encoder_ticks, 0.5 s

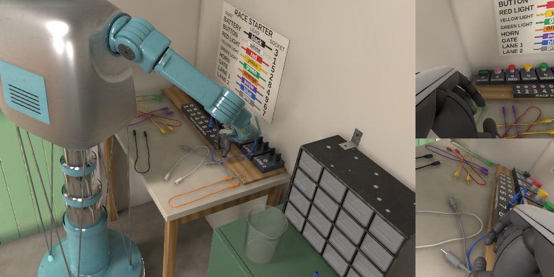R joints 24 60 -59 66 128 -43 -76, 352 -389 50, -17 18 -97, 71 71 0, 12, tips 17 28 106, 18 66 108, 6 44 74. L joints 9 24 -15 135 35 -84 43, 382 113 297, -4 -50 -86, -100 8 -1, 12, tips 17 -28 107, 17 -66 108, 6 -44 74. Torso joints 468. Base. Camera -804 -879 994, 74 35 -58, 48 -87 9
2324,2735,1382,2801,3501,1556,1183,12,17,28,106,18,66,108,6,44,74,2154,2323,1873,3580,2444,1096,2536,12,17,-28,107,17,-66,108,6,-44,74,468,0,0,2048

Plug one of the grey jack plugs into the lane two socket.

2332,2691,1389,2710,3536,1477,1189,12,17,28,106,17,67,108,6,43,73,2154,2323,1873,3579,2444,1096,2536,12,17,-28,107,17,-66,108,6,-44,74,468,0,0,2048
